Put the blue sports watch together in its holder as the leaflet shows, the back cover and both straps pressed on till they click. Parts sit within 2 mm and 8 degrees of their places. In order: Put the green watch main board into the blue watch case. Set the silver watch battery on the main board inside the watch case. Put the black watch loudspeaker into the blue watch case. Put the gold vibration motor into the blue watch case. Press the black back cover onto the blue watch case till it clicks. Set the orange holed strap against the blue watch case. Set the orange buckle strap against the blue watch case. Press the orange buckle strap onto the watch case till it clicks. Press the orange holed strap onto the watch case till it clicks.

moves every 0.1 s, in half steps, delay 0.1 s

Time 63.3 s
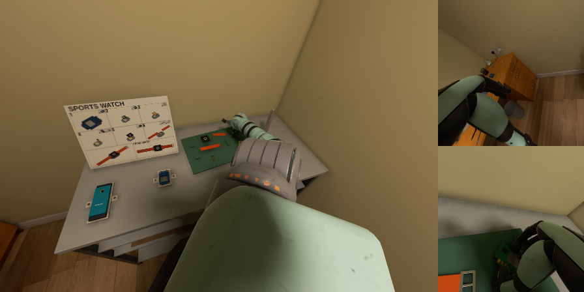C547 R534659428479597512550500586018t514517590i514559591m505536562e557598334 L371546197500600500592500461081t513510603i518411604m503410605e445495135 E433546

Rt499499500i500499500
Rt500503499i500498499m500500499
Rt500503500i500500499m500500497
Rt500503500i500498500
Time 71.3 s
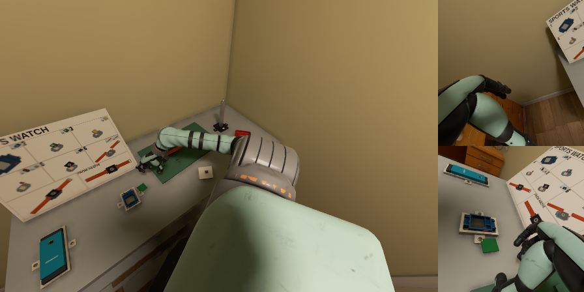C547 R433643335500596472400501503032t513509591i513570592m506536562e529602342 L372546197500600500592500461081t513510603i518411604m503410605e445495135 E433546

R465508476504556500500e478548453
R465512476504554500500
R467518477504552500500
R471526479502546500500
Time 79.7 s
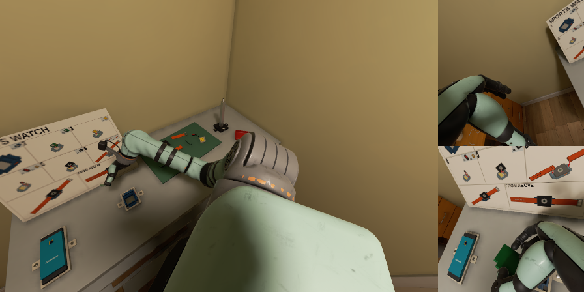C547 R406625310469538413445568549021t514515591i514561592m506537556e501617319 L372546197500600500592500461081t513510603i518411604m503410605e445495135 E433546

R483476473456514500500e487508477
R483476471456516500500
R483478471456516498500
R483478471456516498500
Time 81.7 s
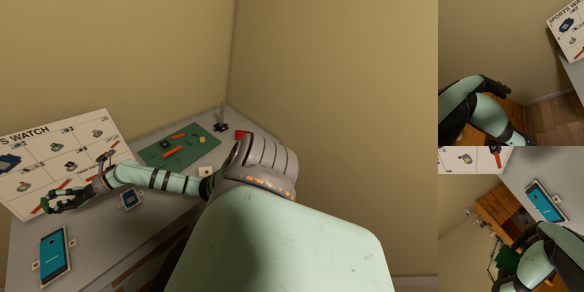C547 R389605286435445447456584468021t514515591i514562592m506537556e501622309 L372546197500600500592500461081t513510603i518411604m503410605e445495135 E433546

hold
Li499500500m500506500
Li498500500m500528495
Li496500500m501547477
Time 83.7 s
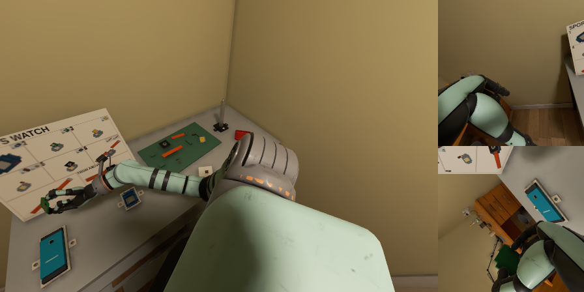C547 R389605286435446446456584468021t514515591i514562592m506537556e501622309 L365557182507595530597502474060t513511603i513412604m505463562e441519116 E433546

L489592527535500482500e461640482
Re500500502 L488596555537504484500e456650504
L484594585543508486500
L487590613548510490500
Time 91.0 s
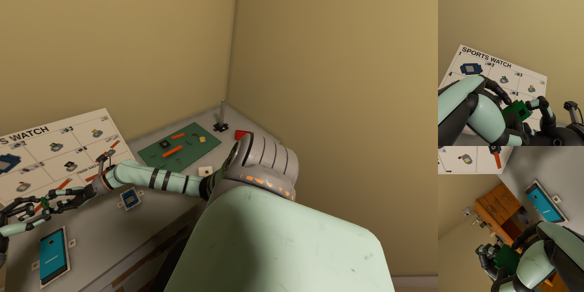C547 R389605286435446447456584468023t514514591i514563592m506537556e501622309 L390605287549531582581518445017t514482591i514441592m505463555e419605173 E433546

Rt498496500i500505500m500500502
Ri499504500m500499504
Rt500499500m500500505
hold
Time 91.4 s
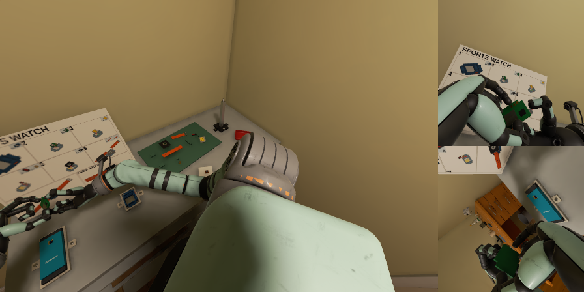C547 R389605286435446447456584468029t512510591i513567592m506537558e501622309 L390605287549531582581518445017t514482591i514441592m505463555e419605173 E433546

Rm500500503
hold
R504498500
R504500504
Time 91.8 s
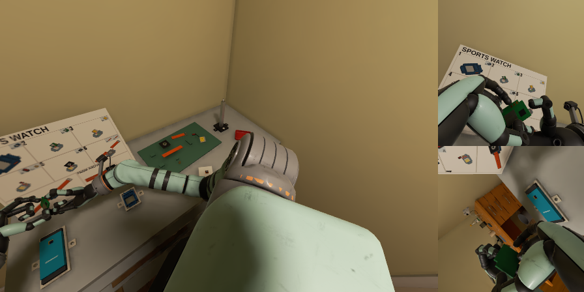C547 R389605286435446447456584468030t513510591i513568592m506536562e501622309 L390605287549531582581518445017t514482591i514441592m505463555e419605173 E433546

R506502508
R511506514
R515512519
R517516525
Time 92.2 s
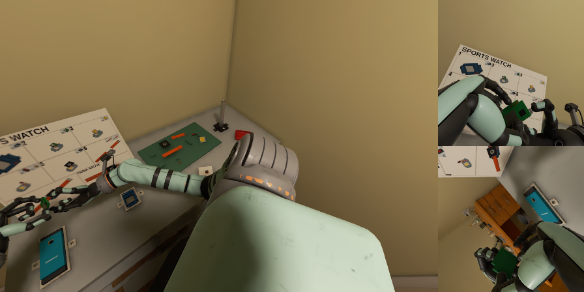C547 R391607289435446446456584468030t513510591i513568592m506536562e502622309 L390605287549531582581518445017t514482591i514441592m505463555e419605173 E433546

R522520533
R526524539
R530508541504506504500
R534480538512516509500e534506496
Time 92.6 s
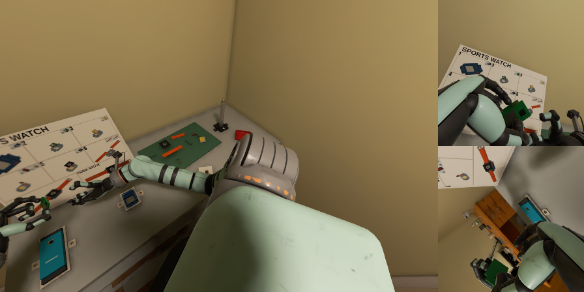C547 R395611297435446447455584468030t513510591i513568592m506536562e506622311 L390605287549531582581518445017t514482591i514441592m505463555e419605173 E433546

R540462542521524515500e542508490
R546456550527530517500e548508490
R551460560533534517500e550508490
R553466566537536514500e547506486
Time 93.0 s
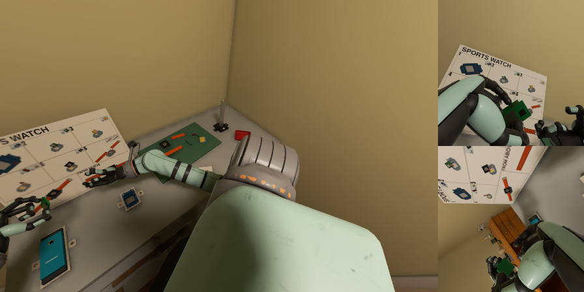C547 R403604308431447450442581493030t513510591i513568592m506536562e516623311 L390605287549531582581518445017t514482591i514441592m505463555e419605173 E433546

R553472570541538510500e545506482 L504500502498502502500
R553480572542540506500e541504478 L508504506494502504500
R551488570540540502500e535506474 L514512509488502509500
R551494570540538496500e527506471 L521518515484504511500
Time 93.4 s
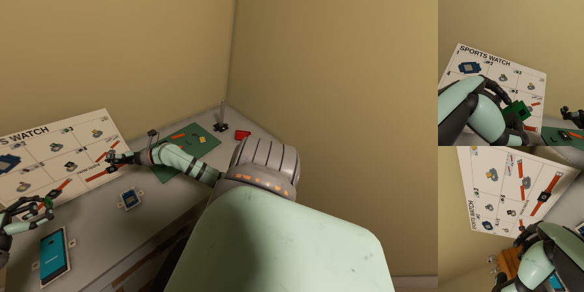C547 R414600324421457456441573534030t513510591i513568592m506536562e527625308 L391607288549535580580517443017t514482591i514441592m505463555e418605173 E433546

R551500570540540490500 L527526523481504515500
R551506570539540486500 L533530529475506519500
R553512570537540482500e515504473 L536534532471506519500
R551516568533540478500e515502479 L536538532471506519500
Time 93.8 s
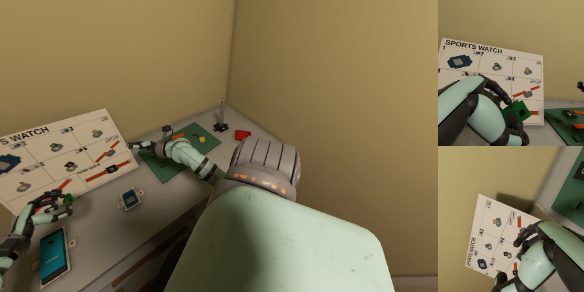C547 R424602341408474471461560570030t513510591i513568592m506536562e532626302 L397614294547553570576516437017t514482591i514441592m505463555e417603178 E433546

R551520566531540473500e511502485 L538538532471506519500
R551524564529540469500e508502490 L537538530471508519500m500500501
R551528564524540465500e500502490 L537540530471508519500
R551530564518540463500e496500496 L536540532473506521500
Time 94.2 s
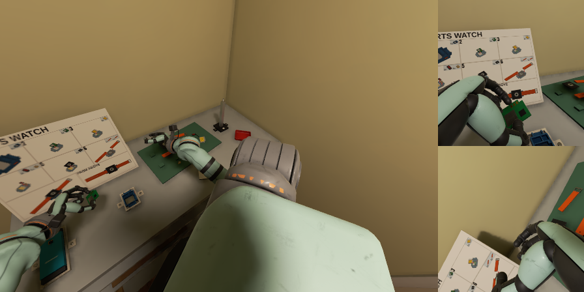C547 R435607357400498496496545589030t513510591i513568592m506536562e536626299 L404624301542573554571511430017t514482591i514441592m505463556e417602187 E433546

R551534562514542461500e488502497 L538544532473506521500t499497498
R553538560510542459500e484502505 L538548532471506519500i500505498m500500499
R553538558506540458500e476504507 L535552530473506519500i500505499
R553540558502540458500e464504508 L533556527475506517500t500498499i500505499
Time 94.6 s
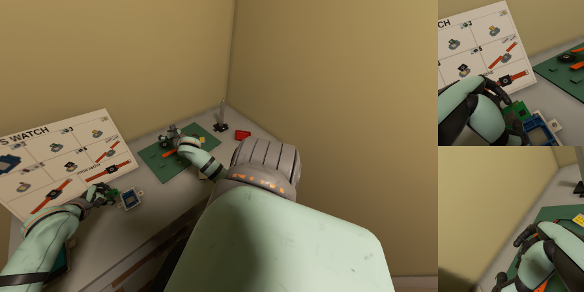C547 R446616372407526527534530589030t513510591i513568592m506536562e535626299 L411636308532588534566505425017t513482591i514441592m505463556e419600200 E433546

R553544554494540458500e463502516 L525552521481504513500
R552544552490542458500e459498526 L517544513488502509500i501505498
R556544553486542459500e449498524 L510534506494502506500m500500501
R558546551480540461500e441496523 L504522500
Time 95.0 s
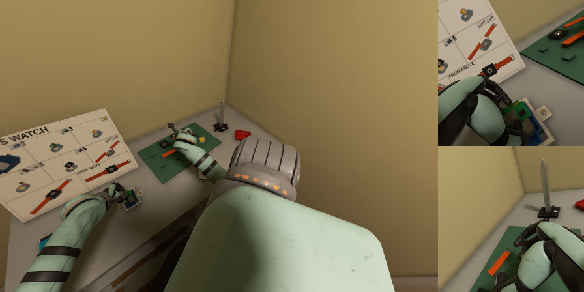C548 R458627386431552550566516574030t513510591i513568592m506536562e528626302 L415648312526594521563500423017t514482591i514441593m505463555e424599210 E433546

R560548547476540463500e437494527 L502510498
R564550545472542465500e437490531 L502502498500500500500
R564552541471540469500e435486531
R562550535469536475500
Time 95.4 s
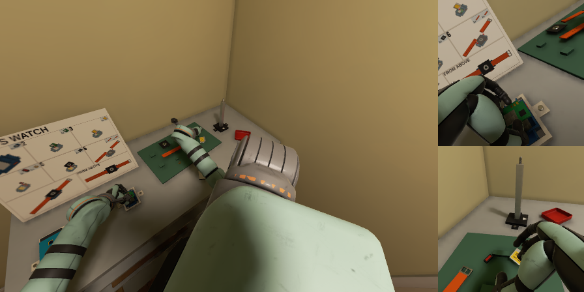C547 R473638398465576555587505549030t513510591i513568592m506536562e517625307 L416650313525595520563500422017t514482591i514441593m505463556e426599212 E433546

R553548526473530481500
R541542516479522489500
R526534509486514495500
R512524501492506496500
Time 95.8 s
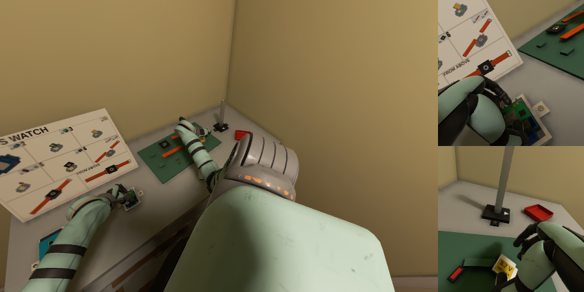C548 R484649404485588546595501530030t513510591i513568592m506536562e508621313 L416650312525595520563500422017t514482591i514441593m505463556e426599211 E433546

R504512498
hold
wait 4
R500496496
hold
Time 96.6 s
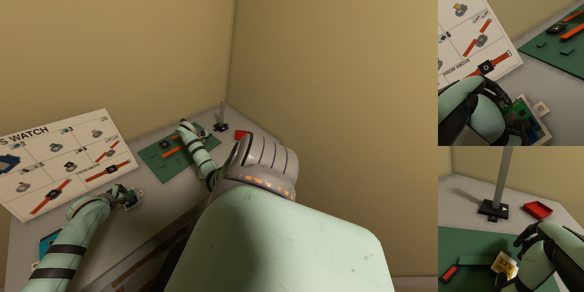C548 R485652404487589544596500529030t513510591i513568592m506536562e507621314 L416650312525595520563500422017t514482591i514441593m505463556e426599211 E433546

hold
hold
L500502496504500498500
L500508494508500494500
L500514494514498489500
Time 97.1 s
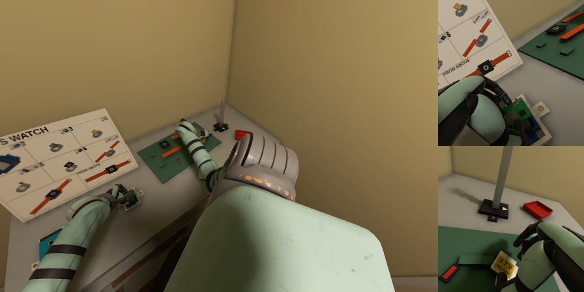C548 R485652404487589544596500529030t513510591i513568592m506536562e507621314 L416651312525594521563500422017t514482591i514441593m505463556e426600211 E433546

L500516494515498487500
L500512494512500491500
L500508496
L502504498
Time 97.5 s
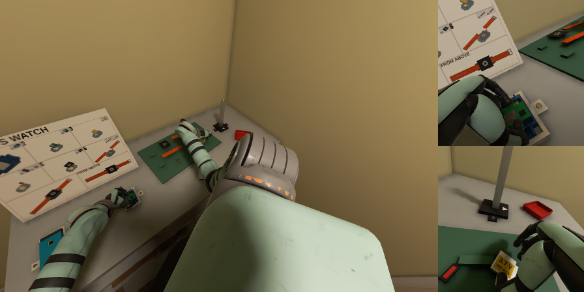C547 R485652404487589544596500529030t513510591i513568592m506536562e507621314 L416654312532590530564503423017t514482591i514441593m505463556e427602208 E433546

L502500498
L502502498
L502502498
L500500496
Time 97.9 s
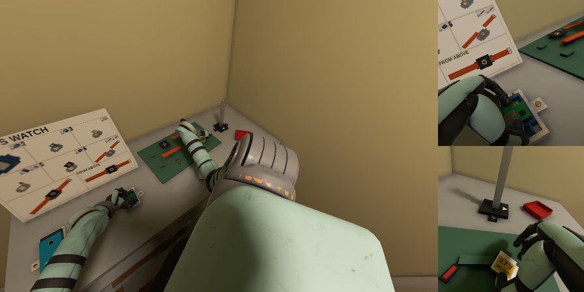C548 R485652404487589544596500529030t513510591i513568592m506536562e507621314 L416656312532590530564503423017t514482591i514441593m505463556e427603208 E433546

L498498492
L498498494506500492500
L500498496511500485500
hold
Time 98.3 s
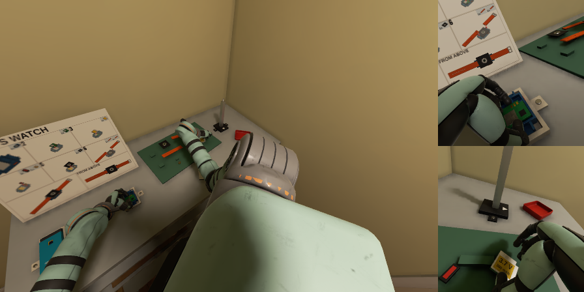C548 R485652404487589544596500529030t513510591i513568592m506536562e507621314 L415656312534588532564503423017t514482591i514441593m505463556e427603208 E433546

hold
Lt499498499i501506498m500500499
hold
Li501504498
Lt500499500i500501500
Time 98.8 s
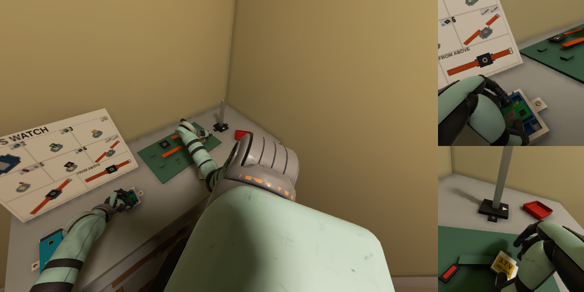C547 R485652404487589544596500529030t513510591i513568592m506536562e507621314 L415656312538586535564503423017t514482591i514441593m505463556e427603207 E433546

Lt500501500i500499500m500500501
Lt500502500i500498500
Lt500503500i500498500
Lt499503500i499497500
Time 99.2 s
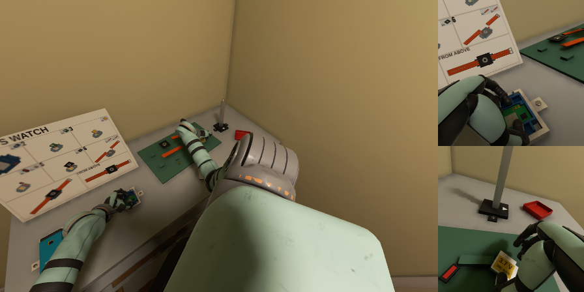C547 R485652404487589544596500529030t513510591i513568592m506536562e507621314 L415656312538586535564503423018t514482591i514440593m505463556e427603207 E433546

Lt499503500i499497500
Lt499503500
hold
L502494498
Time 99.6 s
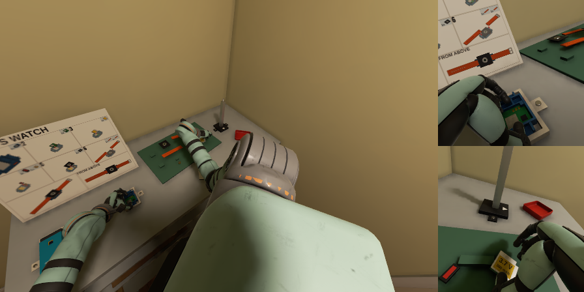C547 R485652404487589544596500529030t513510591i513568592m506536562e507621314 L415656312538586535564503423024t513486590i513437593m505463556e427603207 E433546

L502488496t500499500m500500502
L500478494t500498500i500500499m500500504
L498468492m500500504
L493456480500498500500m500500504
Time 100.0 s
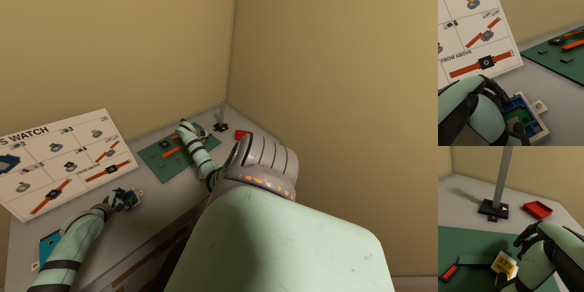C548 R485652404487589544596500529030t513510591i513568592m506536562e507621314 L415653311537586535564503423023t513485591i513437592m505463559e426603206 E433546

L486446465498496502500
L477440445496496504500
L471440431494496504500
L464444424492496506500
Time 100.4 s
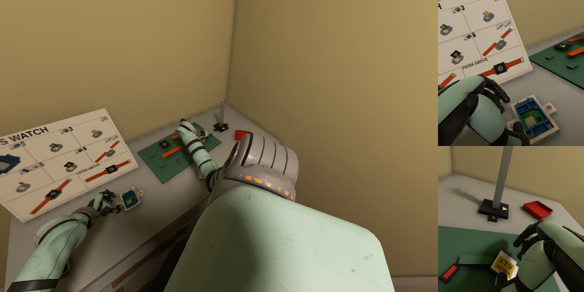C548 R485652404487589544596500529030t513510591i513568592m506536562e507621314 L411642302534588534566503425022t513485591i513437592m505463562e421603197 E433546

L462450420492494506500
L462454418492494506500e465478432
L464458416492494506500
L462458416492494504500
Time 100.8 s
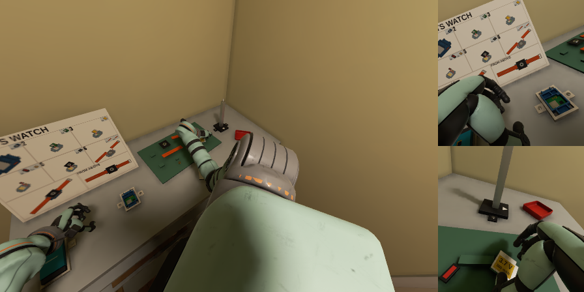C547 R485652404487589544596500529030t513510591i513568592m506536562e507621315 L404632285528591530569503428022t513485591i513437592m505463562e415600182 E433546

L460460414492494504500
L460462414492494506500
L462464414490494506500
L462466414490494506500
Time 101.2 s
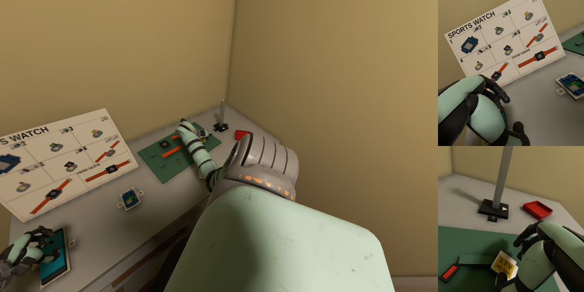C547 R485652404487589544596500529030t513510591i513568592m506536562e507621315 L396624266522594527573502432022t513485591i513437592m505463562e410594166 E433546

L460468416492494504500
L462472420492494504500
L467478427492494504500
L473484441494496504500
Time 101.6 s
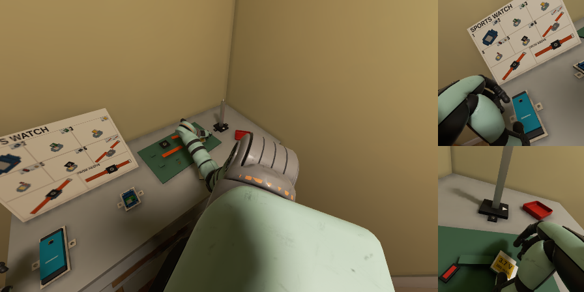C547 R485652404487589544596500529030t513510591i513568592m506536562e507621315 L388617248517596522576501435022t513485591i513437592m505463562e409586151 E433546

L480492457494498502500
L487498473496498502500
L493504484
hold
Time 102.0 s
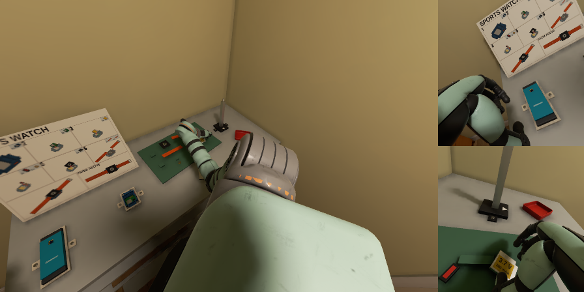C547 R485652405487589544596500529030t513510591i513568592m506536562e507621315 L384617239515597519577500437022t513485591i513437592m505463562e411582144 E433546

hold
hold
R502508498500502500500t501504500i501495500
R504520496
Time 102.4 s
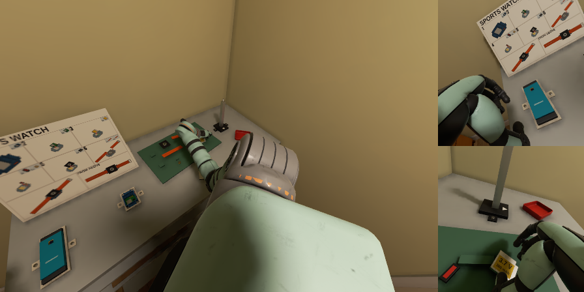C547 R485653404487589544596500529030t513510591i513568592m506536562e507621315 L384617239515597519577500437022t513485591i513437592m505463562e411582143 E433546

R502520496i500495500
R502514498t500505500i500495500
Ri501495500
Rt500503499i501495500
